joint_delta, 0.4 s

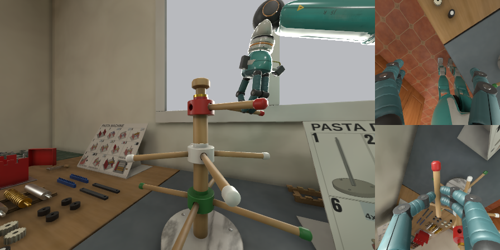R joints 80 96 -44 107 -75 97 55, 415 -380 307, 24 5 -97, -91 35 -21, 7, tips 0 -12 144, 12 13 146, -12 13 146. L joints 94 65 -68 109 -78 94 -24, 419 178 190, -1 0 -100, 0 -100 0, 126, tips 0 75 145, 12 -74 147, -12 -74 147. Torso joints 486. Base. Head -31 0. Camera 186 -46 256, 86 -51 0, -51 -86 0

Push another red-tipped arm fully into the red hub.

R525425514560478520382493t500505498i500497499m500496499 L500500500501500500501500 B500500500
